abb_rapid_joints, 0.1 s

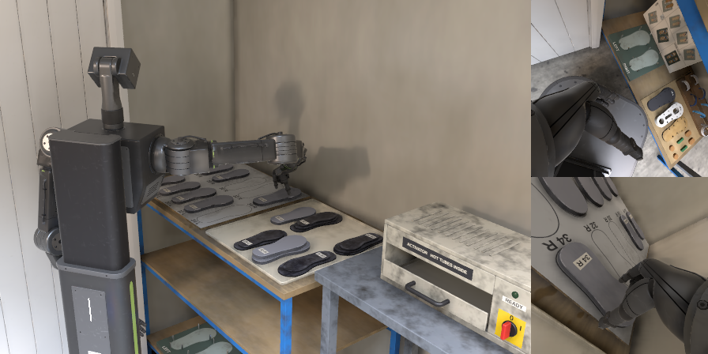R joints 94 64 -116 78 125 -37 -64, 578 -381 895, 16 -11 -98, 59 81 0, 46, tips 13 -2 105, 13 78 107, 6 37 62, -8 34 56, -18 33 50. L joints -21 3 -25 55 64 -13 30, 155 11 470, -3 -88 -48, -53 -39 75, 81, tips 13 10 103, 18 -89 104, 3 -90 105, -10 -90 102, -24 -88 86. Torso joints 714. Base. Camera -1580 -991 1804, 89 28 -36, 30 -95 0
T_ROB_R: MoveAbsJ [94.5,63.9,-116.2,77.7,125.3,-37.1,-63.7], vmax, fine, tool0;
T_ROB_R: g_MoveTo 46.3;
T_ROB_R: Set_thumb [13.0,-1.6,105.5];
T_ROB_R: Set_index [12.6,77.9,106.9];
T_ROB_R: Set_middle [5.6,36.7,62.2];
T_ROB_R: Set_ring [-8.4,33.7,55.5];
T_ROB_R: Set_little [-17.6,33.2,49.7];
T_ROB_L: MoveAbsJ [-21.4,3.1,-25.2,54.8,63.9,-13.1,29.6], vmax, fine, tool0;
T_ROB_L: g_MoveTo 80.6;
T_ROB_L: Set_thumb [12.7,10.4,103.3];
T_ROB_L: Set_index [17.7,-89.0,104.2];
T_ROB_L: Set_middle [3.4,-89.5,105.2];
T_ROB_L: Set_ring [-10.5,-90.1,102.1];
T_ROB_L: Set_little [-23.6,-87.9,85.7];
Set_torso [714.3];
Set_base [0.0,0.0,0.0];

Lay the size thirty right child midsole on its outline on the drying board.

T_ROB_R: MoveAbsJ [95.0,72.8,-115.5,82.5,122.5,-36.9,-68.1], vmax, fine, tool0;
T_ROB_R: g_MoveTo 32.4;
T_ROB_R: Set_thumb [13.0,10.4,106.4];
T_ROB_R: Set_index [12.6,69.8,107.9];
T_ROB_R: Set_middle [5.6,37.0,59.7];
T_ROB_R: Set_ring [-8.4,33.7,53.2];
T_ROB_R: Set_little [-17.8,33.2,48.2];
T_ROB_L: MoveAbsJ [-21.4,3.0,-25.2,54.8,63.9,-13.1,29.7], vmax, fine, tool0;
T_ROB_L: Set_thumb [12.6,10.3,103.3];
T_ROB_L: Set_ring [-10.6,-90.1,102.1];
T_ROB_L: Set_little [-23.7,-87.9,85.7];
